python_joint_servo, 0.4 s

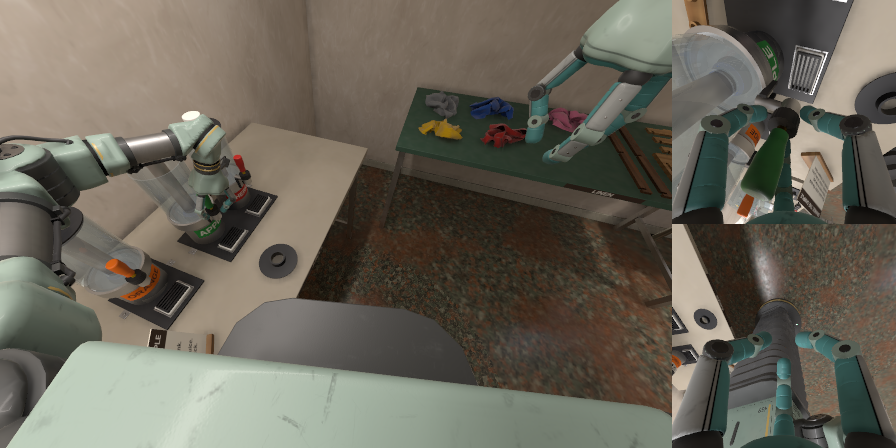R joints 126 50 -87 109 -112 142 -25, 383 -252 1352, 0 0 -100, -82 -58 0, 32, tips 0 -24 147, 21 12 146, -21 12 146. L joints 85 52 -100 87 -139 113 -65, 494 423 1006, -14 30 -94, 40 -86 -33, 43, tips 0 29 147, 26 -15 147, -25 -15 147. Torso joints 501. Base. Camera 99 8 1527, 58 6 -81, 10 -100 0
right.servo_j([2.195, 0.865, -1.511, 1.898, -1.960, 2.480, -0.436])
right.gripper.move(0.032)
right.move_thumb(0.000, -0.024, 0.147)
right.move_index(0.021, 0.012, 0.146)
right.move_middle(-0.021, 0.012, 0.146)
left.servo_j([1.491, 0.907, -1.752, 1.526, -2.423, 1.979, -1.142])
left.gripper.move(0.043)
left.move_thumb(0.000, 0.029, 0.147)
left.move_index(0.026, -0.015, 0.147)
left.move_middle(-0.025, -0.015, 0.147)
torso.move(0.501)
base.move(0.000, 0.000, 0.000)

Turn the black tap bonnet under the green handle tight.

right.move_index(0.021, 0.012, 0.147)
right.move_middle(-0.020, 0.013, 0.146)
left.servo_j([1.490, 0.911, -1.752, 1.526, -2.423, 1.976, -1.144])
left.gripper.move(0.033)
left.move_thumb(0.000, 0.024, 0.147)
left.move_index(0.022, -0.012, 0.147)
left.move_middle(-0.021, -0.012, 0.147)
